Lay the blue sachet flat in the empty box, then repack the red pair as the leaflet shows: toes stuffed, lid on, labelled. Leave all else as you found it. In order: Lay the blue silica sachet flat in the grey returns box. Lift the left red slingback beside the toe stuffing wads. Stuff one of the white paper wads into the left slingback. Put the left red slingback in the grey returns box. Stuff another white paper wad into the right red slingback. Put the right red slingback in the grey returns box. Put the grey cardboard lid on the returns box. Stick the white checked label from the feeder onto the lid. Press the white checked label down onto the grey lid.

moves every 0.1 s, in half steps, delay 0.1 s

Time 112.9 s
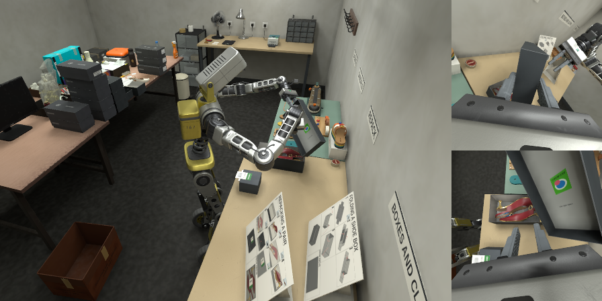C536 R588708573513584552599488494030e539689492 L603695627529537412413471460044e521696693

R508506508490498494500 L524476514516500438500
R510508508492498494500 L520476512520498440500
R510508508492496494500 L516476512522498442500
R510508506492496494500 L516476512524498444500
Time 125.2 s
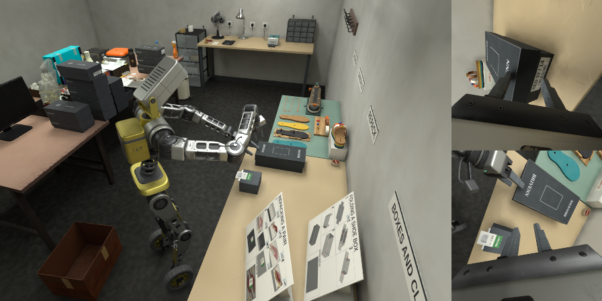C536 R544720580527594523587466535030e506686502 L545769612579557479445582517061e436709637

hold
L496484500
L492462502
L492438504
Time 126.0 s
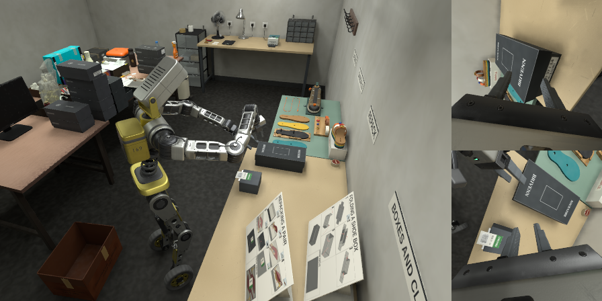C536 R544720581527594523587466535030e506686502 L542755612579557479445582517061e433704646

L472492460494508504493
R498504498 L460502438492510506500
R498506498 L450510420492512506493
R498508500 L441518408490514506493
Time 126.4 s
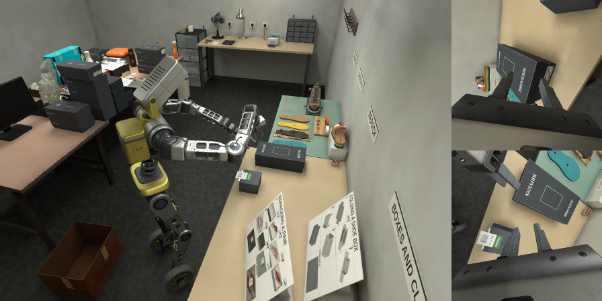C536 R544720580527594523587466535030e506686502 L536752604576559472444581517054e431703648

R496508500 L435520400490514508493
R494508500 L431520396488516508493e494524494
R496508498 L433518396488516508493
R496508498 L439516404490516508495
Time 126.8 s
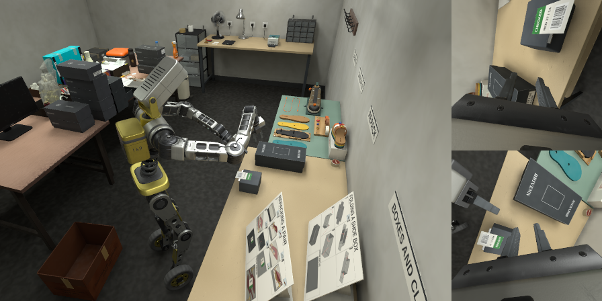C536 R543722580527594523587466535030e506687501 L523756583569560460441579517040e428708648

R496506498 L446514416490514508500
R496504498 L460510438494510506500
R498504500 L476506458496506504500
R500504500 L488504476498504502500
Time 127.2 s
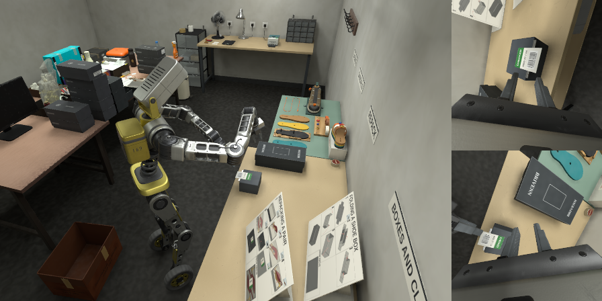C536 R542723580527594523587466535030e506688500 L511759566562561450439577518035e428714645

L494504488
L496502494498502500500
hold
hold
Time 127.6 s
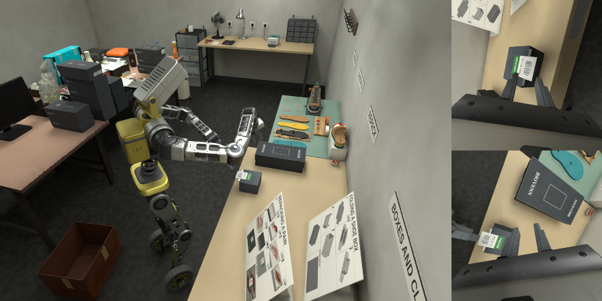C536 R542724580527594523587466535030e506688500 L509760562560560448438577518035e428715644

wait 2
L500500500
L502502498
L510510492
L518520484500502502500
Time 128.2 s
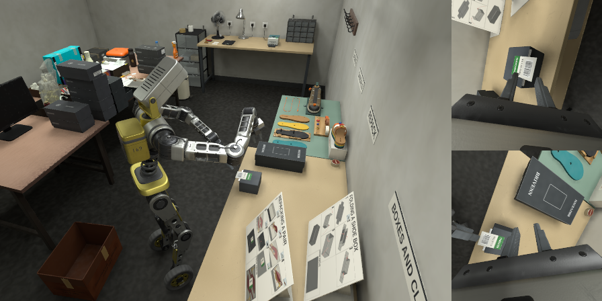C536 R542724580527594523587466535030e506688500 L509760562560560447439577518035e428715644

L524524478
L526524478
L524526480
L522522482500500500494
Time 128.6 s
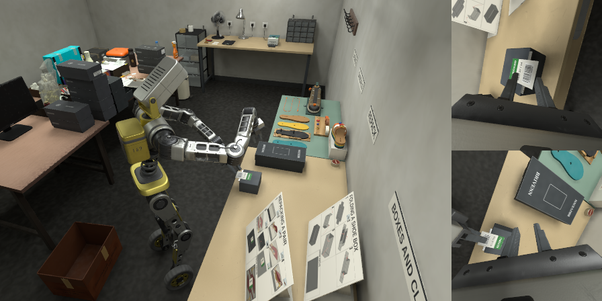C536 R542724580527594523587466535030e506688500 L515765557559561447438576518035e432715638

L514506488
L504492496500500500489
L498486500
L500490500500498500489
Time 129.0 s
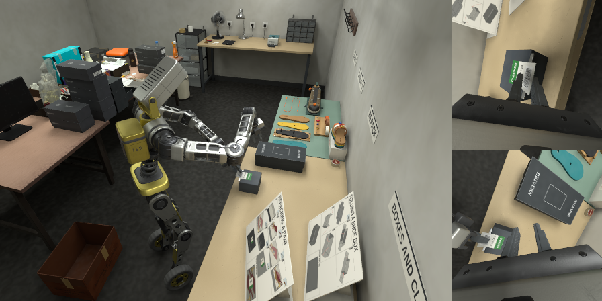C536 R542724580527594523587466535030e506688500 L517766555559561447438576518018e435716634

L496496502
L494500502
L494502502
hold
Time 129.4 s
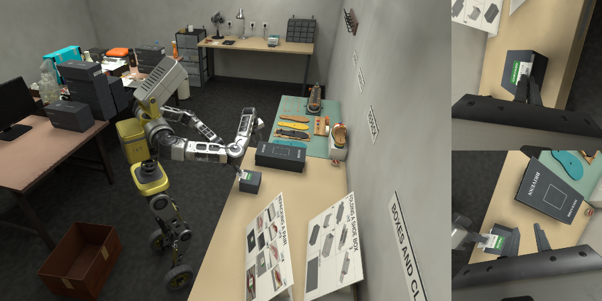C536 R542724580527594523587466535030e506688500 L516765555559561447438576518003e434716635

hold
L500500500500502500495
hold
hold
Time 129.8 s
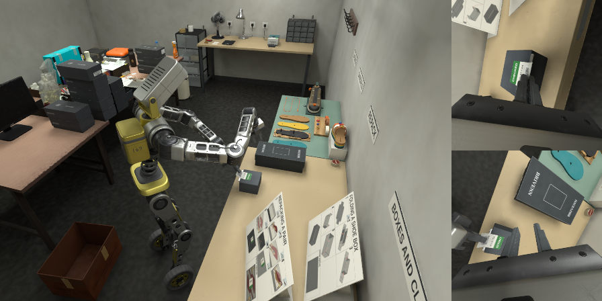C536 R542724580527594523587466535030e506688500 L516765556559561447438576518003e434716635

hold
hold
hold
hold
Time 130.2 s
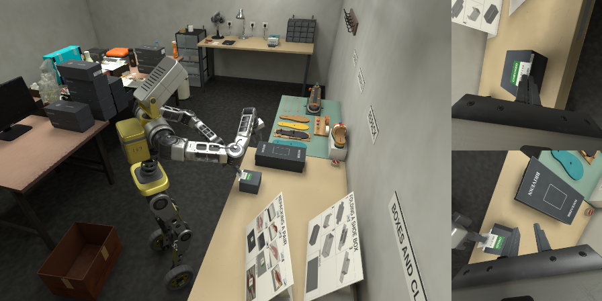C536 R542724580527594523587466535030e506688500 L516765555559561447438576518000e434716635

hold
hold
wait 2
L494484502
L488466502
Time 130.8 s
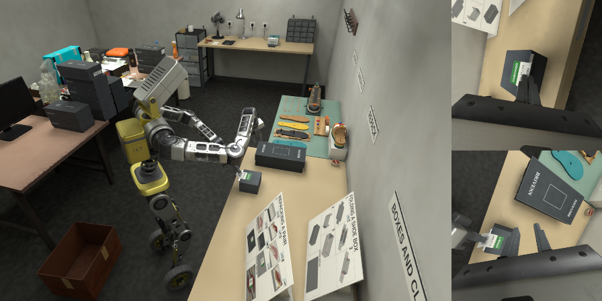C536 R542724580527594523587466535030e506688500 L516765556559561447438576518000e434716635

L486454504
L486452506
R502502500 L494448516500498500500
R506506498502500502493 L506446528
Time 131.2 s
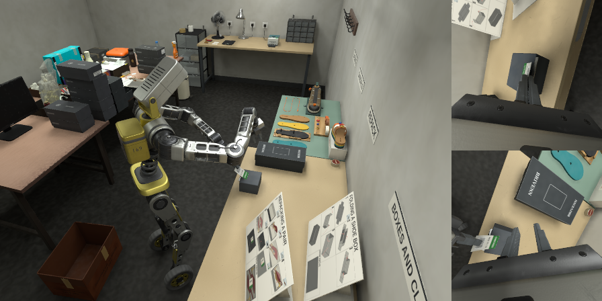C536 R542724580527594523587466535030e506688500 L513757556559561447438576518000e433713639

R514512496504502504500 L528452548500498500500e506450526
R524518494508502506493 L550462566500498500500
R534528492512502508500 L564470580500496500500
R542536490514504510494 L568474586500496500500
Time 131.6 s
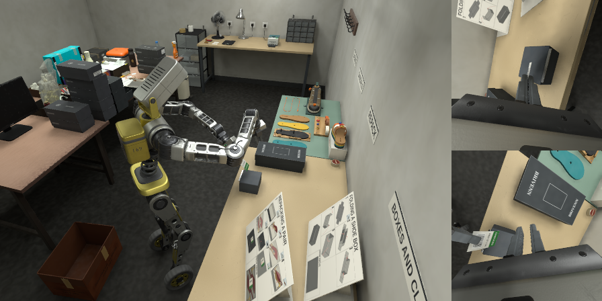C536 R545726579525593526589468533015e506690499 L519746566560561448438576517000e434704644

R544538488516504512500 L564472584500496500500
R544536490516504512497 L552472574500496500500
R536534490512504510500 L538474556
R524530494508502506497 L526478540
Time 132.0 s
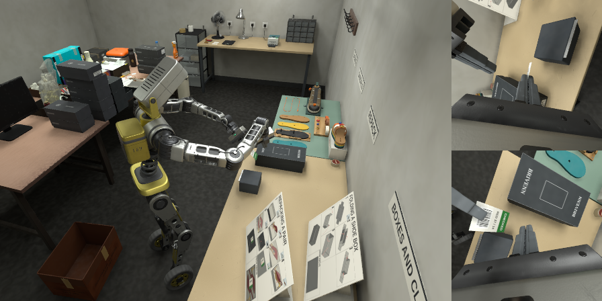C536 R555734577518592535592472527002e505694498 L532740584561561450437576515000e435699645

R512520498 L514488522500498500500
L504496506
R500500500
hold
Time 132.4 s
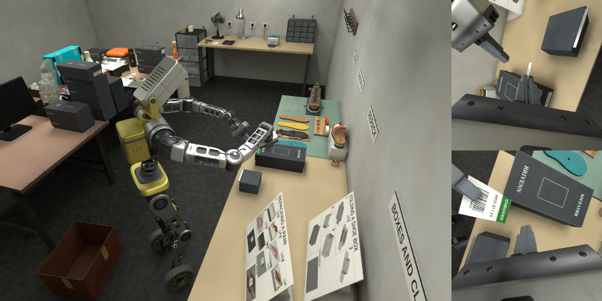C536 R558738576515591539593473526000e505696499 L536737589562561450437576515000e435698645

hold
hold
B504500500
B515500498
B529500496
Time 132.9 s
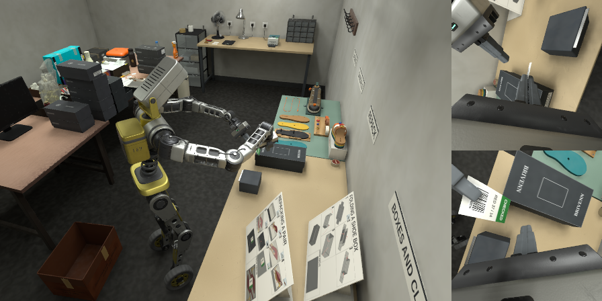C536 R558738576516591539593473525000e505696499 L536737589562561451437576515000e436698645

R504504502500500502500 B543500494
B553500493
B557499492
B556499492
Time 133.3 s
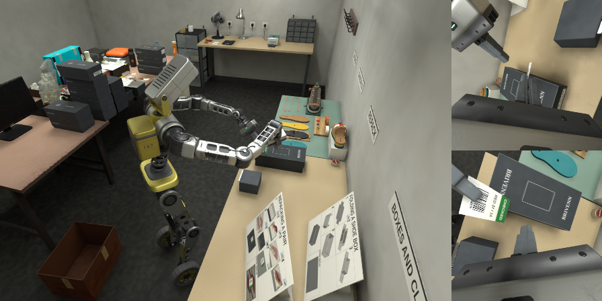C536 R573738582516591538593474524000e519696505 L551737595561561450437576516000e452698653

B551500492
B542500494
B528500496
R498498498 B513500498
